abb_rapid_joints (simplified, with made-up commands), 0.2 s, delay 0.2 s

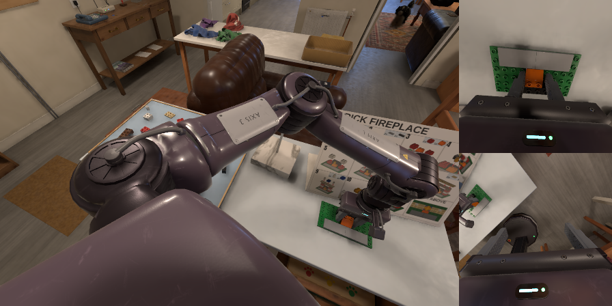R joints -22 142 33 101 -77 43 138, 472 -304 352, 3 -1 -100, -9 -100 1, 110. L joints 89 5 -114 67 -68 8 3, 533 17 23, 0 0 -100, -48 88 0, 37. Torso joints 765. Base. Head 54 50. Camera 102 60 631, 37 52 -77, 81 -59 0
T_ROB_R: MoveAbsJ [-22.0,141.6,32.6,101.3,-76.6,43.4,137.7], v10, fine, tool0;
T_ROB_R: g_MoveTo 110.0;
T_ROB_L: MoveAbsJ [89.1,5.0,-113.8,67.0,-67.5,7.9,2.7], v10, fine, tool0;
T_ROB_L: g_MoveTo 37.5;
Set_torso [765.4];
Set_base [0.0,0.0,0.0];
Set_head [53.9,50.5];

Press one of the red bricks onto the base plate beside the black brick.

T_ROB_R: MoveAbsJ [-22.0,141.6,32.7,101.4,-76.6,43.4,137.8], v10, fine, tool0;
T_ROB_L: MoveAbsJ [92.6,11.5,-110.8,76.1,-71.0,6.9,7.0], v200, fine, tool0;
T_ROB_L: g_MoveTo 46.5;
Set_base [0.2,0.0,0.0];
Set_head [53.9,50.4];
